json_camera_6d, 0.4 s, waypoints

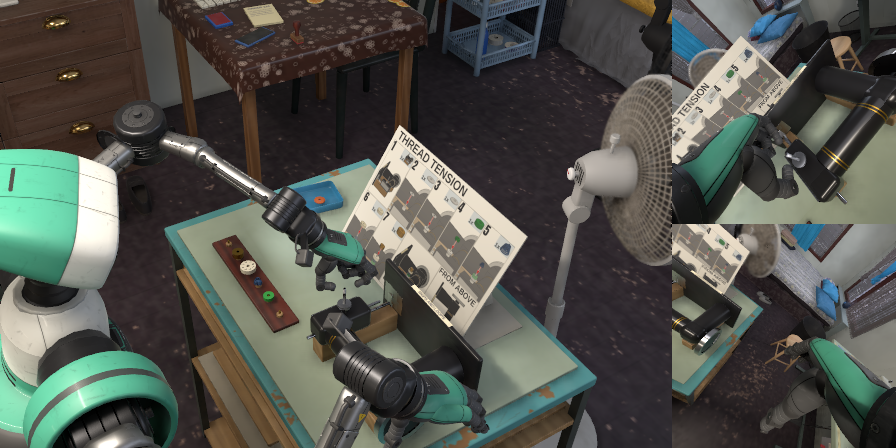R 118 268 1033, -1 76 65, 87 -32 39, 96, tips 15 -12 123, 21 106 124, 4 106 125, -13 107 122, -28 104 102. L 17 121 1494, 0 77 64, -98 12 -14, 20, tips 17 -22 107, 17 -72 108, 6 -43 74, -10 -41 65, -22 -40 58. Base. Camera 1222, 0 -76 -65
{"right": {"position": [0.118, 0.268, 1.033], "rotation": [-0.501, -0.562, 0.658, 0.865, -0.321, 0.385], "gripper": 0.096, "thumb": [0.015, -0.012, 0.123], "index": [0.021, 0.106, 0.124], "middle": [0.004, 0.106, 0.125], "ring": [-0.013, 0.107, 0.122], "little": [-0.028, 0.104, 0.102]}, "left": {"position": [0.017, 0.121, 1.494], "rotation": [0.186, 0.632, -0.752, -0.983, 0.120, -0.142], "gripper": 0.020, "thumb": [0.017, -0.022, 0.107], "index": [0.017, -0.072, 0.108], "middle": [0.006, -0.043, 0.074], "ring": [-0.010, -0.041, 0.065], "little": [-0.022, -0.040, 0.058]}, "base": [0.000, 0.000, 0.000]}

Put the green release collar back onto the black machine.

{"right": {"position": [0.117, 0.268, 1.033], "rotation": [-0.501, -0.562, 0.658, 0.865, -0.321, 0.385], "gripper": 0.096, "thumb": [0.015, -0.012, 0.123], "index": [0.021, 0.106, 0.124], "middle": [0.004, 0.106, 0.125], "ring": [-0.013, 0.107, 0.122], "little": [-0.028, 0.104, 0.102]}, "left": {"position": [0.016, 0.097, 1.473], "rotation": [0.186, 0.632, -0.752, -0.983, 0.118, -0.143], "gripper": 0.020, "thumb": [0.016, -0.021, 0.107], "index": [0.017, -0.072, 0.108], "middle": [0.006, -0.043, 0.074], "ring": [-0.010, -0.041, 0.066], "little": [-0.021, -0.039, 0.059]}, "base": [0.000, 0.000, 0.000]}
